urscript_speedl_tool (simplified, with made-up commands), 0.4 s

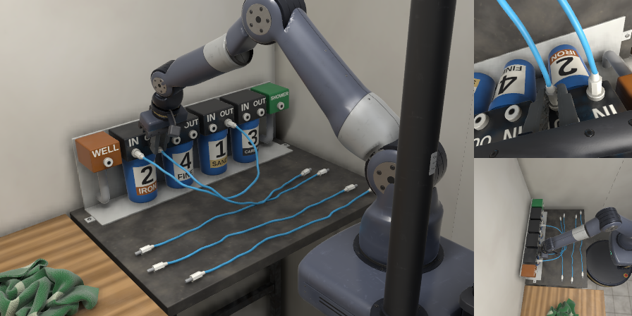R -223 585 1301, -25 91 33, -79 1 -61, 14. Base. Camera 1557, -2 43 90, 100 4 0

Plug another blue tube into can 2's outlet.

speedl(in_tool([0.005, 0.001, -0.002, 0.00, 0.01, 0.01]), a=5)
rq_move(187)
set_base([0.000, 0.000, 0.000])
